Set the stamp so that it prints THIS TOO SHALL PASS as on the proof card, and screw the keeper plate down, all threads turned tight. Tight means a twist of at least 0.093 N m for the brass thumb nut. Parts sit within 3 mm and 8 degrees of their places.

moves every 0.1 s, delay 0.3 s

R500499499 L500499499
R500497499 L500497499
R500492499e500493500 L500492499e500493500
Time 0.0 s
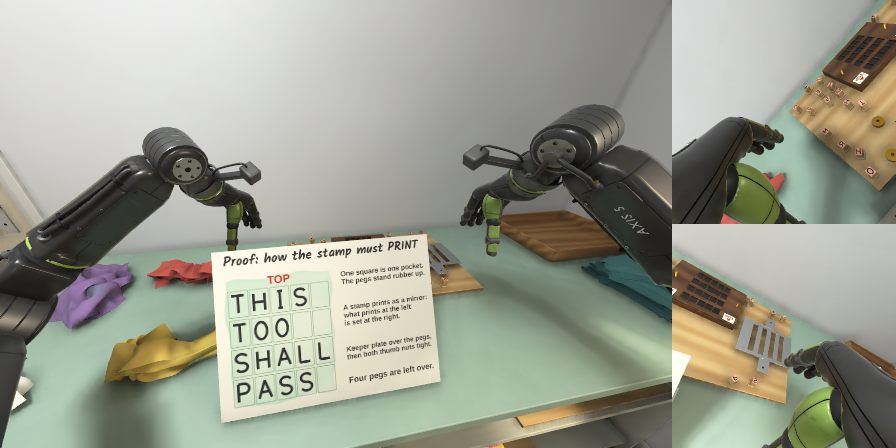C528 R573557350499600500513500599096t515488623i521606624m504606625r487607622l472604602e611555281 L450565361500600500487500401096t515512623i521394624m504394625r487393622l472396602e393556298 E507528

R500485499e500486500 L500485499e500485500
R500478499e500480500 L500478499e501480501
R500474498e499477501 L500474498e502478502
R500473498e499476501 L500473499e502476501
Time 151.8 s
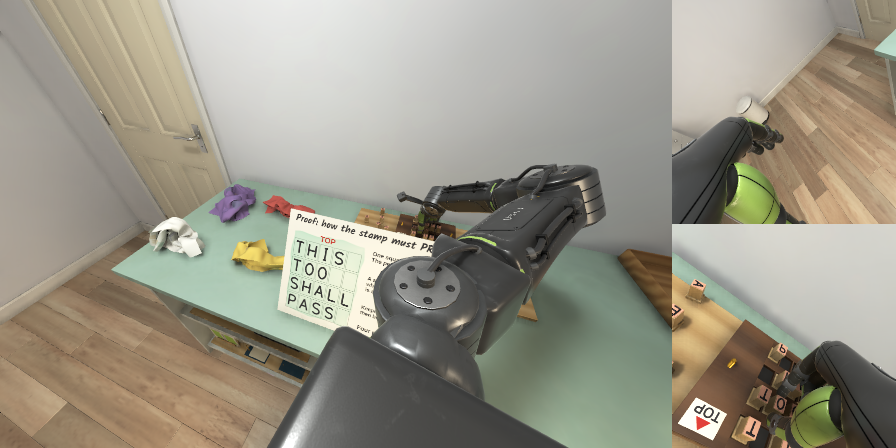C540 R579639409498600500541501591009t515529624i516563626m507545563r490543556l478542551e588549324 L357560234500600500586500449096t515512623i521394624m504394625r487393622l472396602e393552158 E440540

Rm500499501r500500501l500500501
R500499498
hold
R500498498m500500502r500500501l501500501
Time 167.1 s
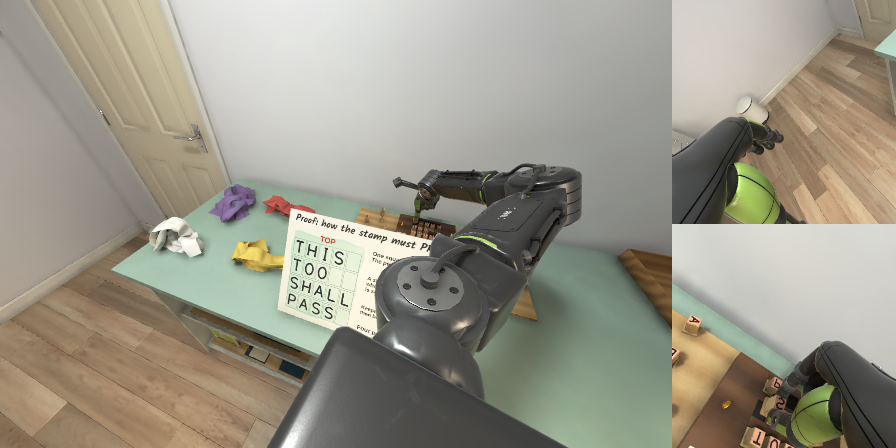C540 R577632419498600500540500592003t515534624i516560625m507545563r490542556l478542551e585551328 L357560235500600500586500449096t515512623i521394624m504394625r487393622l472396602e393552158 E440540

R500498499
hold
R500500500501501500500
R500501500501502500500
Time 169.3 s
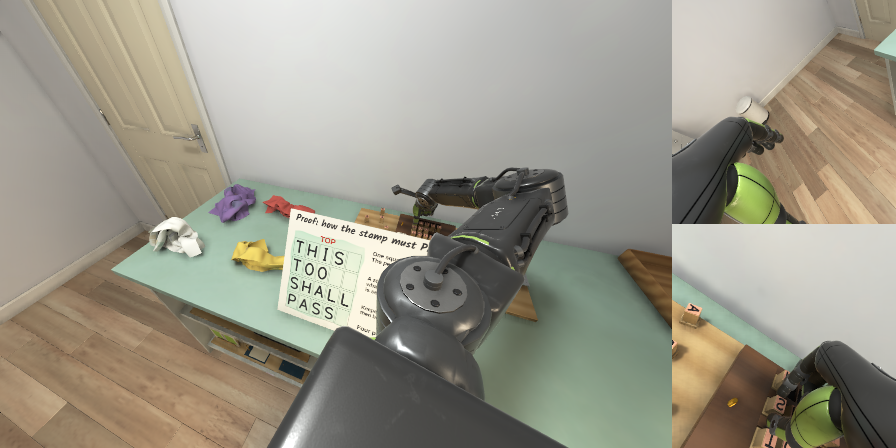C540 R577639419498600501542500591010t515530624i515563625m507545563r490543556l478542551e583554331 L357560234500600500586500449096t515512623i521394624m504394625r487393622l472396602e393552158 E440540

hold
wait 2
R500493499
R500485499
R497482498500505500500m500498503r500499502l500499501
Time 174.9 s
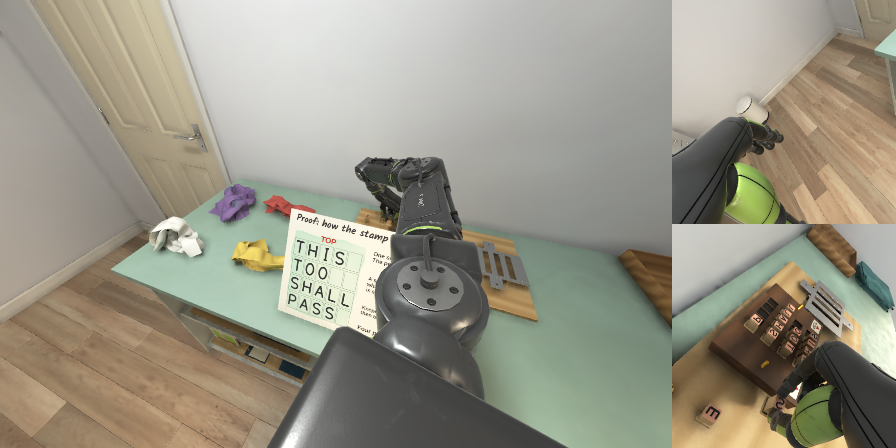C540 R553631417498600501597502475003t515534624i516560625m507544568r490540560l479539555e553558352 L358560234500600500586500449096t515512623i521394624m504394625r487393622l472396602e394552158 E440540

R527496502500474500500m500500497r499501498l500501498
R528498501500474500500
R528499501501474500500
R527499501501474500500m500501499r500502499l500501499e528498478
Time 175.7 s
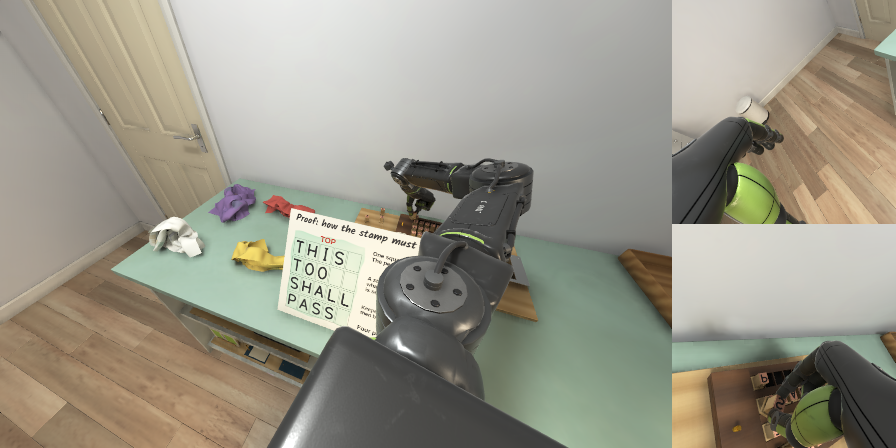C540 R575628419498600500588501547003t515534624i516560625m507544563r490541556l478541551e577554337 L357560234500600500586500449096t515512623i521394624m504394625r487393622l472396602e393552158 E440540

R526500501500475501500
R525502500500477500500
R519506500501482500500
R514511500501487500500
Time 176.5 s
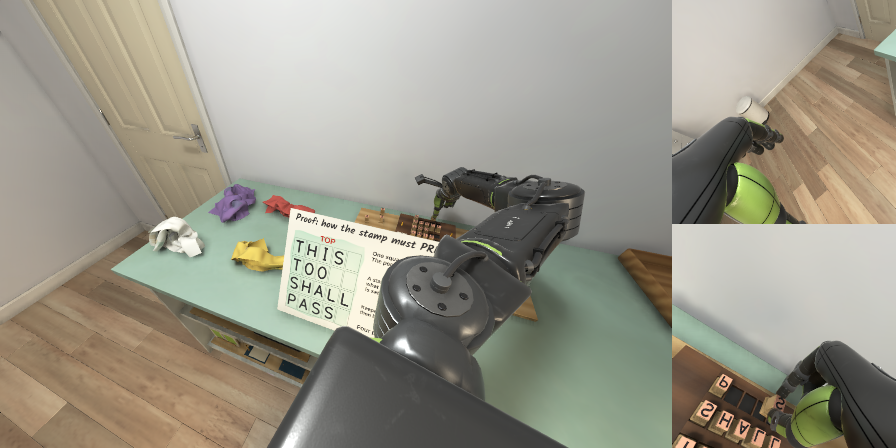C540 R595631421497600501539500592003t515534624i516560625m507545563r490543556l478542551e587557326 L357559234500600500586500449096t515512623i521394624m504394625r487393622l472396602e393552158 E440540

hold
hold
hold
R499500500
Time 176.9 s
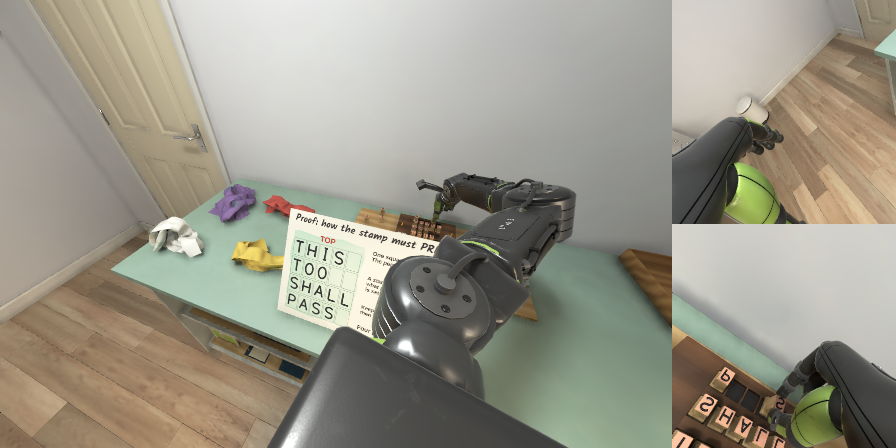C540 R596634421497600500538501593003t515534624i516560625m507545563r490543556l478542551e586558326 L357560234500600500586500449096t515512623i521394624m504394625r487393622l472396602e393552158 E440540

R499502500501501500500
R499503500
R500503499
R500503499
R500503499
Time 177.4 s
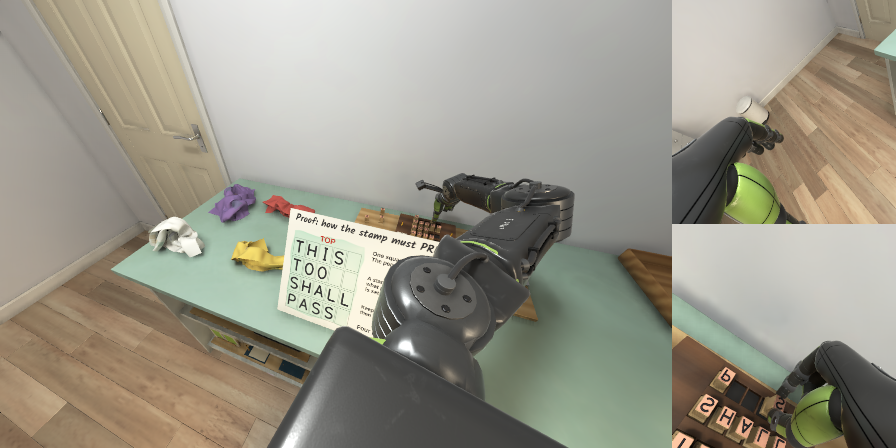C540 R595635421497600501539500592003t515534624i516560625m507545563r490543556l478542551e586559327 L357560234500600500586500449096t515512623i521394624m504394625r487393622l472396602e393552158 E440540

R500503499
R499503499
R499501499
hold
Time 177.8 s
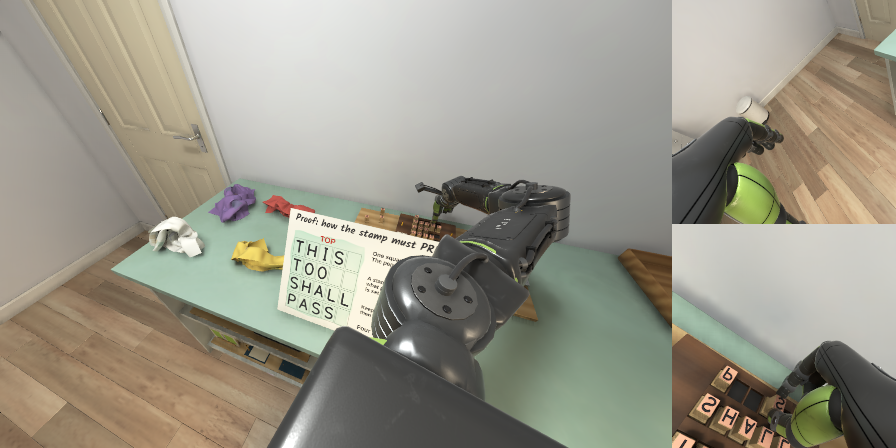C540 R595637421497600501539500592003t515534624i516560625m507545563r490543556l478542551e585559328 L357560234500600500586500449096t515512623i521394624m504394625r487393622l472396602e393552158 E440540

hold
Rt500505499i501495499
Rt499500500i500499500
R500499500t500498500i500502500
Rt500498500i499503500
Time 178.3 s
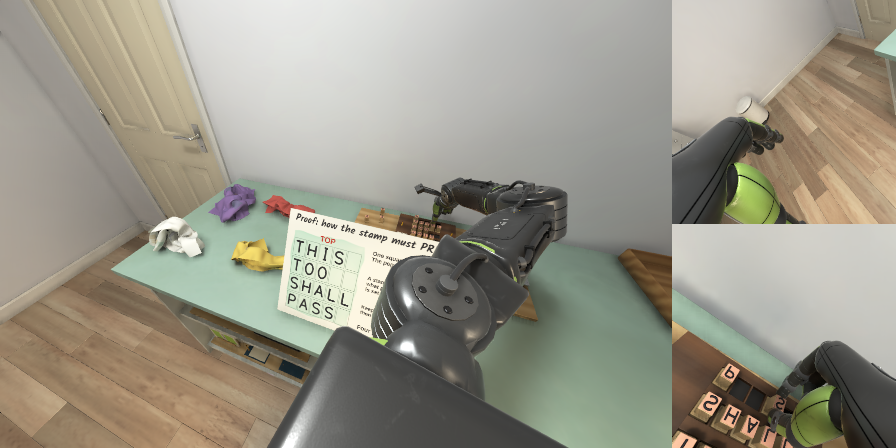C540 R595638421497600501539500592003t515534624i516560625m507545563r490543556l478542551e585560328 L357560234500600500586500449096t515512623i521394624m504394625r487393622l472396602e393552158 E440540

R500499499i500502500
hold
Rt500499500i500501500m500500502r500499502l500499501
Rt500498500m500497504r500497503l501498505
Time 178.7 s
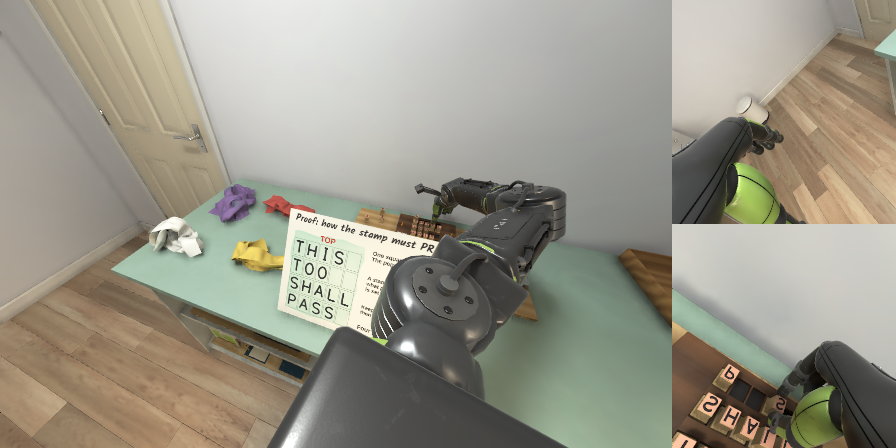C540 R595638421497600501539500592007t515532624i515562625m507545563r490543556l478542551e585560328 L357560234500600500586500449096t515512623i521394624m504394625r487393622l472396602e393552158 E440540

Rm500500505r500498506l500499504
Ri500501500m500500504r500499504l501498504
R500498500m500500503r500499503l501498503
Rm500500502r500500502l501499503
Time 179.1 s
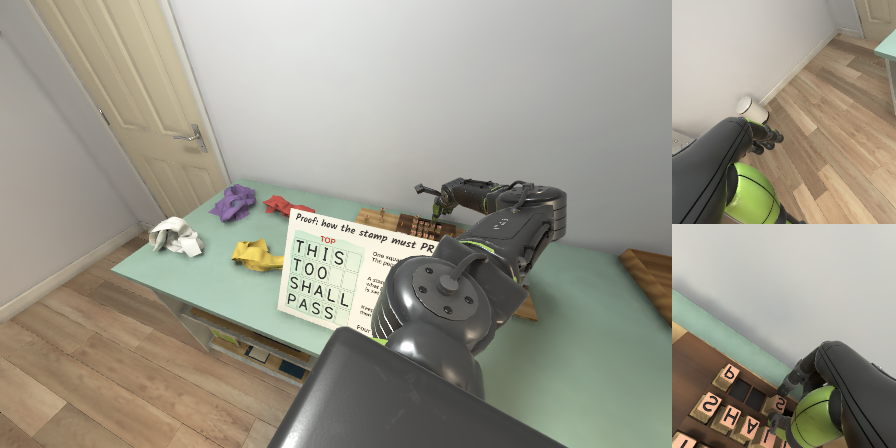C540 R595638421497600501539500592008t515531624i515564625m507544565r490541558l478541552e585560328 L357560234500600500586500449096t515512623i521394624m504394625r487393622l472396602e393552158 E440540

R500494499m499500502r500500502
R500486499t501499500m499500502r500500502
R492481500500499500500m500500502r500500502l500500502
R479483501500496500500m500500502
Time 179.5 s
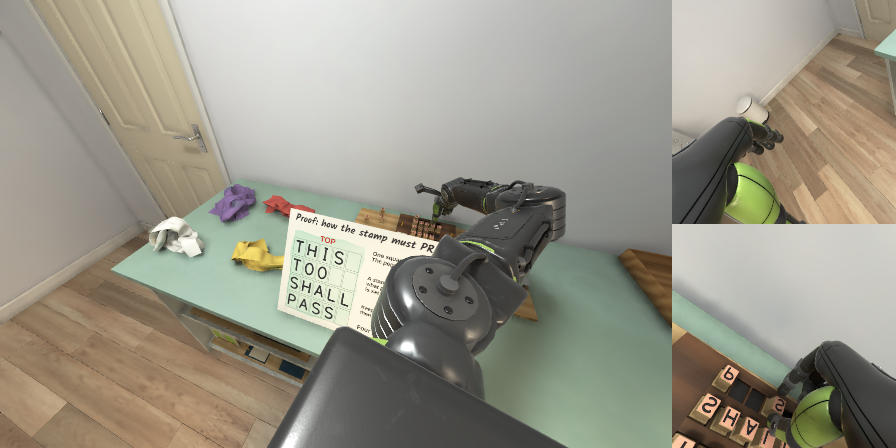C540 R595638421497600501539500592009t515530624i515565625m507543569r490539563l479538557e585560328 L357560234500600500586500449096t515512623i521394624m504394625r487393622l472396602e393552158 E440540

R467488503500494500500m500500502r500501501
R458494506499492500500m500500502r500501501e494500508
R453498508499491500500m500500502
R451500508500491500500m500500502
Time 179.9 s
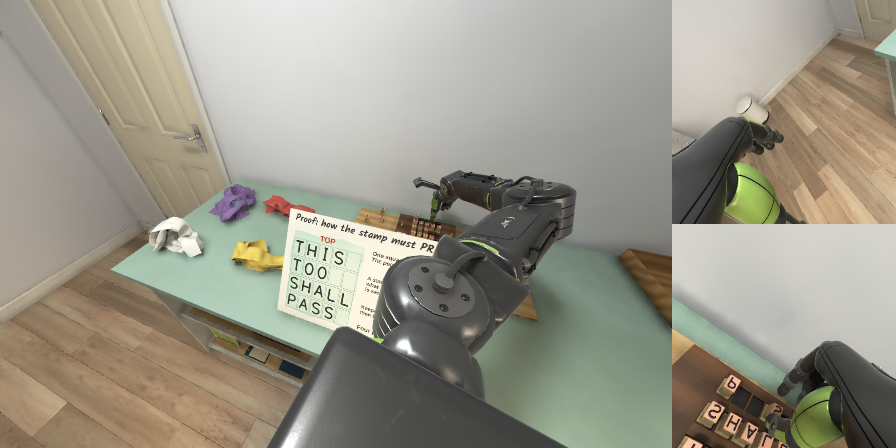C540 R591632422497600501536500593010t515529624i515565625m506543571r490540565l479539559e586557327 L357560234500600500586500449096t515512623i521394624m504394625r487393622l472396602e393552158 E440540

R452500508500491500500
R452498508500491500500
R452498507500491500500
R453499507500491500500
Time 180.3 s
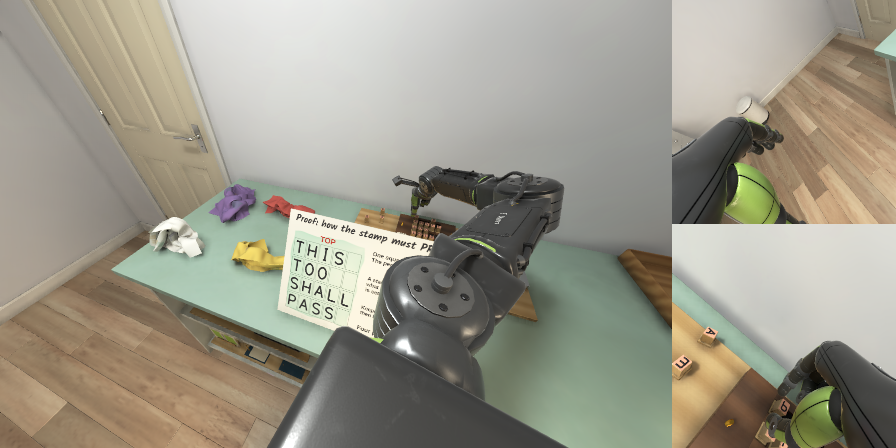C540 R569631426498600500522501598010t515529624i515565625m506543574r490540566l479539560e581557333 L357560234500600500586500449096t515512623i521394624m504394625r487393622l472396602e393552158 E440540

R454499507500491500500
R455499507500491500500
R462501506500493501500
R471504504501495501500
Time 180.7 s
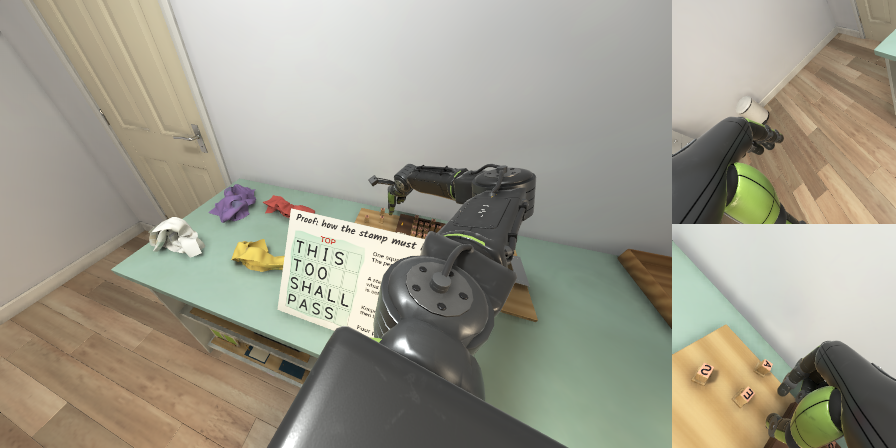C540 R548631430498600499508501600010t515529624i515565625m506543574r490540566l479539560e573556340 L357560234500600500586500449096t515512623i521394624m504394625r487393622l472396602e393552158 E440540

R483508501501496500500
R493510499
R499507499
hold
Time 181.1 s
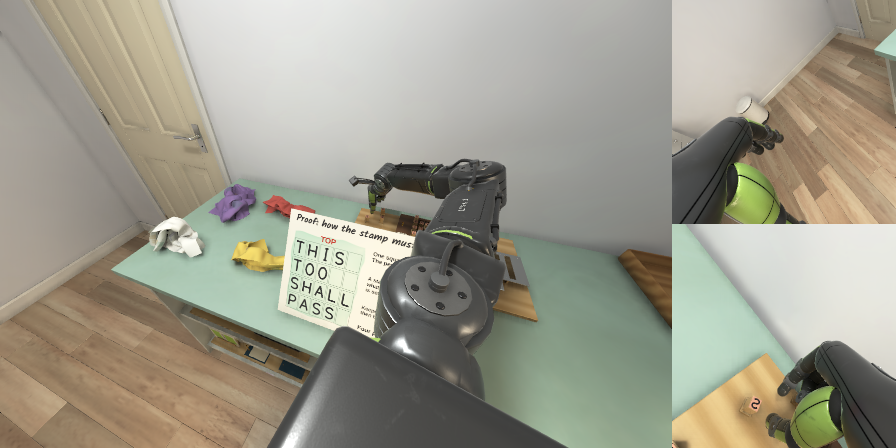C540 R534632432498600499499501600010t515529624i515565625m506543574r490540566l479539560e568556344 L358560234500600500586500449096t515512623i521394624m504394625r487393622l472396602e394552158 E440540

R501499499
hold
hold
R500502499500502500500t500498500i500502500
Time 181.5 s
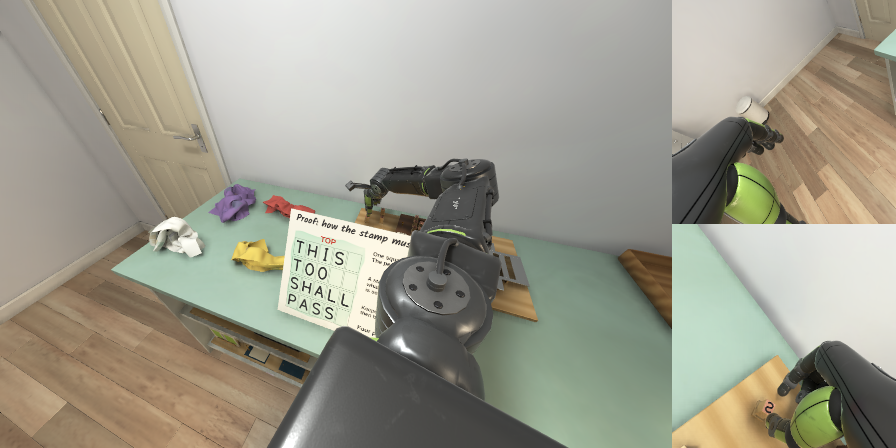C540 R532636433498600500497500600010t515529624i515565625m506543574r490540566l479539560e565556346 L358560234500600500586500449096t515512623i521394624m504394625r487393622l472396602e393552158 E440540

R501506500500503500500
R500509500500502500500
R500511499
R501510499500501500500
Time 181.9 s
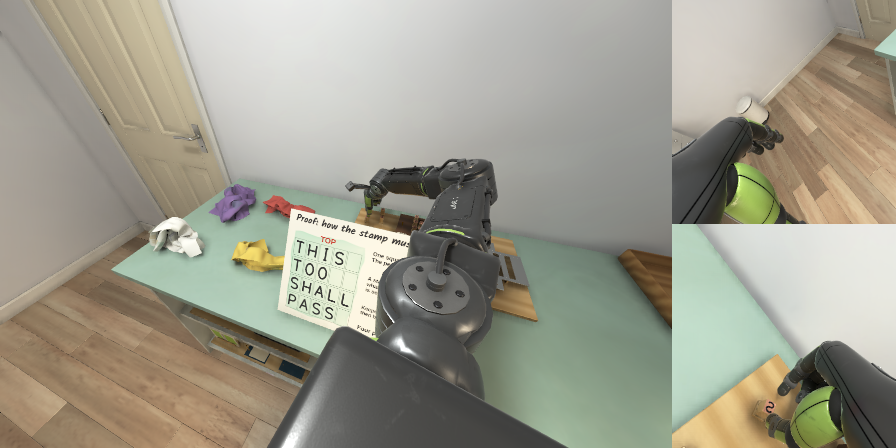C540 R532637433498600500499500600012t515528624i516566625m506543574r490540566l479539560e565557346 L358560234500600500586500449096t515512623i521394624m504394625r487393622l472396602e393552158 E440540

R500506498
R501503498
hold
R500498499
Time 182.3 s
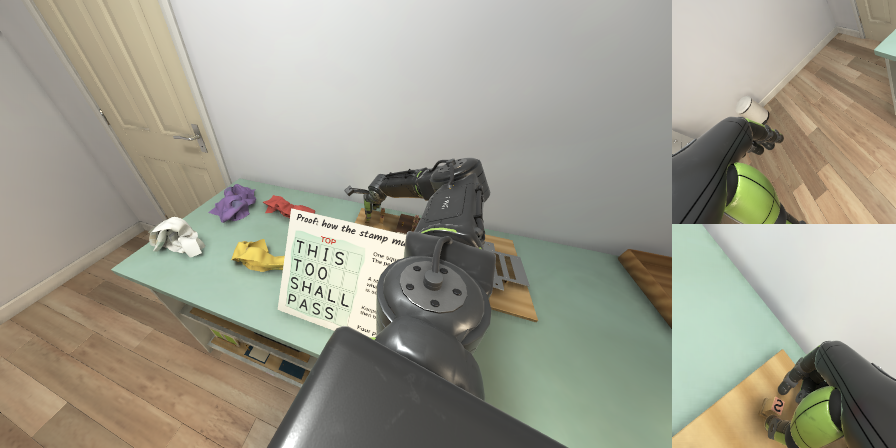C540 R532642433498600499501501600013t515527624i516567625m506543574r490540566l479539560e562557348 L358560234500600500586500449096t515512623i521394624m504394625r487393622l472396602e393552158 E440540

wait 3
Rt500504500i500495500
hold
Ri500495500
Rt500503500i500495500
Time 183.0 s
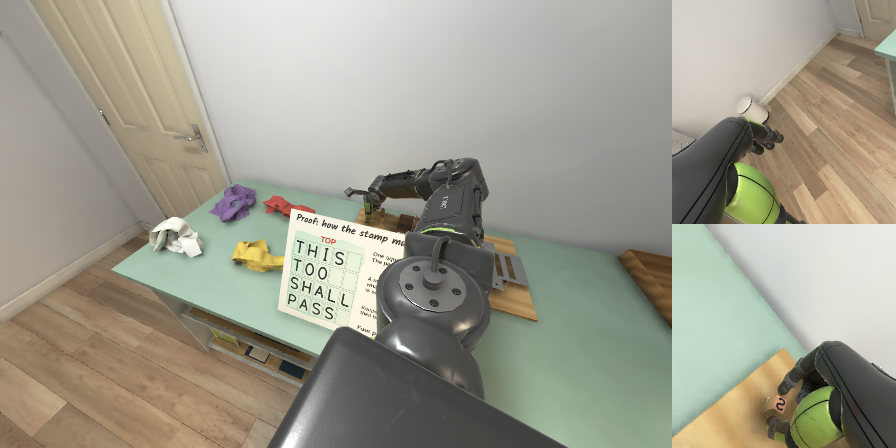C540 R532643433498600499501501600013t515527624i516567625m506543574r490540566l479539560e561557348 L358560234500600500586500449096t515512623i521394624m504394625r487393622l472396602e393552158 E440540

Ri500495500
Rt499503500i500495500
Rt500501500i501497499
Rt500506498i501494497m500500498r500500499l500501499
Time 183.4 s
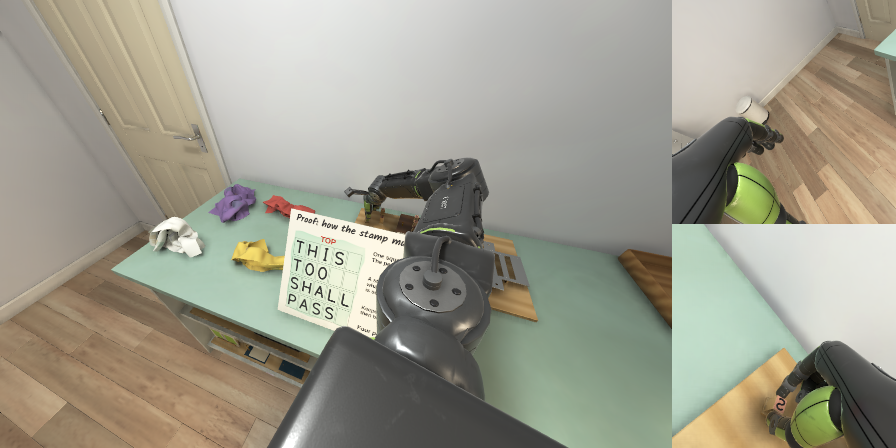C540 R532643433498600499501501600005t515531624i516560626m506543574r490540566l479539560e561557348 L358560234500600500586500449096t515512623i521394624m504394625r487393622l472396602e393552158 E440540

Rt501510497i502490496m500500497r500500497l501500497
Rt501511497m500500497
R500494499i501490497m500500497r500500497l501500497
R500485498i501490497m500500497r500500497l501500497
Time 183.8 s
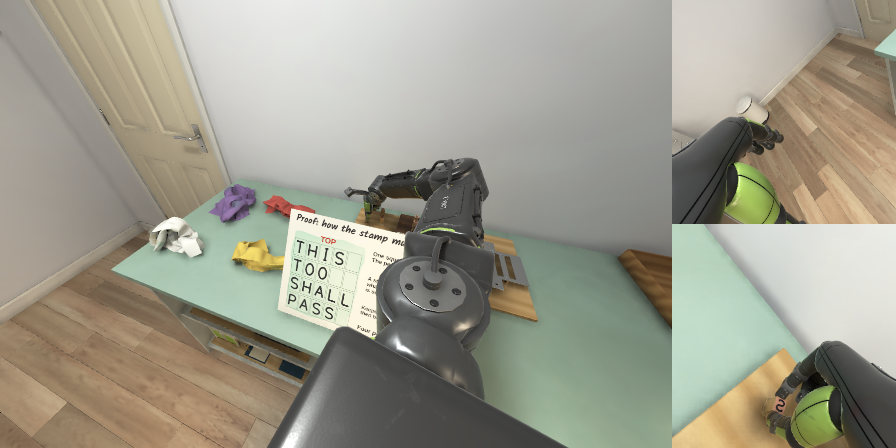C540 R532643433498600499501501600004t515531624i516559625m506543573r490541565l479539559e561557348 L358560234500600500586500449096t515512623i521394624m504394625r487393622l472396602e393552158 E440540

R505476497500501500500m500500497
R511470497500502500500m500500497r500500497l500500498e517500489
R522471495500504501500e521502486
R535477493500507501500m500500497r500501497l500501498e523501484
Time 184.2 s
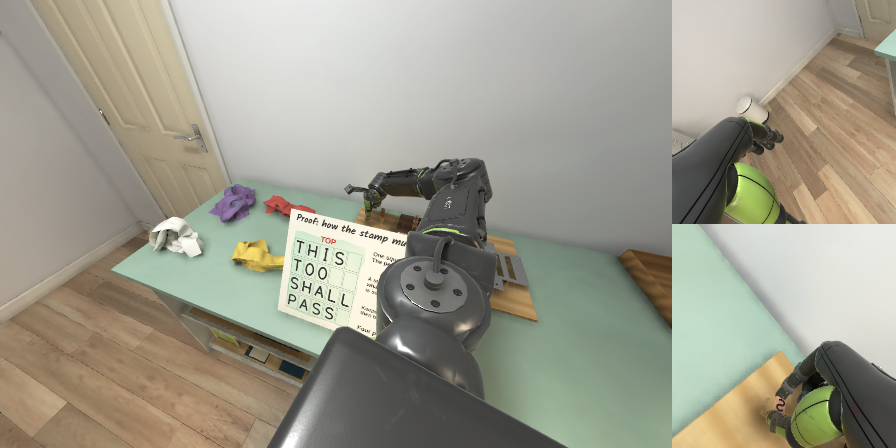C540 R532639433498600499501501600004t515532624i516558625m506544570r490540561l480539555e563557347 L358560234500600500586500449096t515512623i521394624m504394625r487393622l472396602e394552158 E440540

R543485491500508500500e522501483
R547493491500509499500m500500497l500501498e519502484
R548498490500509500500m500500497r499501498
R548499490500509500500
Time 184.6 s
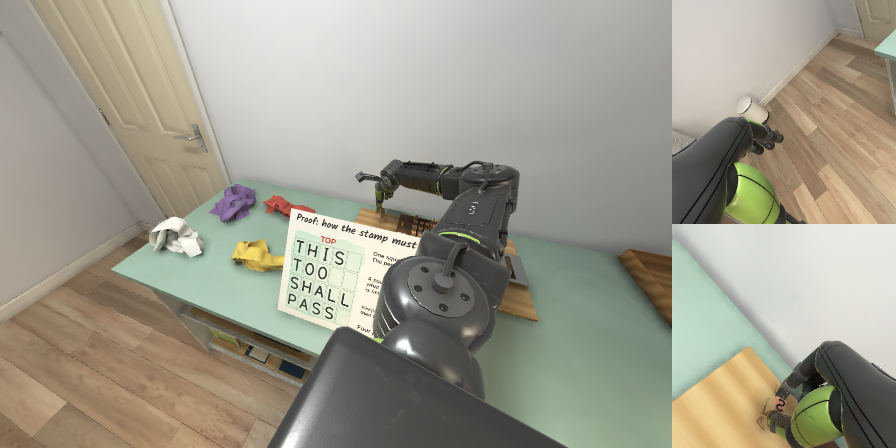C540 R544628431497600500509501600004t515532624i516558625m507544566r491541558l479540553e572557341 L358560234500600500586500449096t515512623i521394624m504394625r487393622l472396602e393552158 E440540

R549498490500509500500
R549498490500509500500t502511497m500501499r500502499l500501500
R548499491500509499500
R545500491500509499500e508504490
